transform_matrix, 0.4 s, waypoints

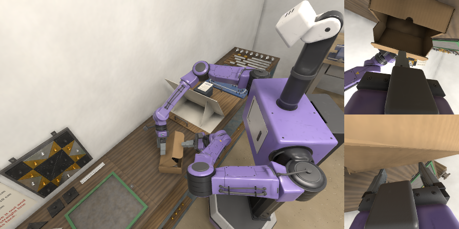R 574 -66 94, 4 54 -84, -37 79 49, 90. L 433 -55 159, 90 -12 -42, 8 99 -11, 0. Base. Camera 386 493 976, 12 -69 -72, -99 -8 -9
right matrix: -0.930 -0.367 0.040 0.574 -0.290 0.793 0.536 -0.066 -0.228 0.487 -0.843 0.094; gripper: 0.090
left matrix: -0.432 0.078 0.898 0.433 -0.062 0.991 -0.116 -0.055 -0.900 -0.106 -0.424 0.159; gripper: 0.000
base: 0.000 0.000 0.000

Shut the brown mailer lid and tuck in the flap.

right matrix: -0.922 -0.387 0.024 0.572 -0.316 0.785 0.532 -0.068 -0.225 0.483 -0.846 0.088
left matrix: -0.188 0.063 0.980 0.443 -0.094 0.992 -0.082 -0.059 -0.978 -0.108 -0.180 0.124
base: 0.000 0.000 -0.001
